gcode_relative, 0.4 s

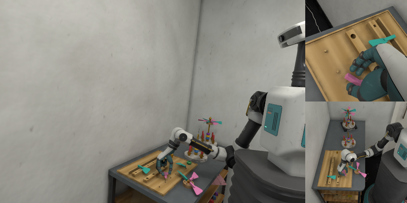R 425 -261 47, -25 21 -94, 97 2 -25, 22, tips 15 28 124, 24 65 125, 6 65 125, -10 40 66, -21 39 59. Base. Camera 476 674 545, 6 -99 -12, -99 -7 9

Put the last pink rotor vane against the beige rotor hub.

G91 G1 X0.1 Y0.2 Z-12.1 A0.0 B0.0 C0.0 S16.7
M100 (thumb) 0.1 -0.7 0.3
M100 (index) -0.1 -2.9 -0.2
M100 (middle) 0.0 0.1 0.5
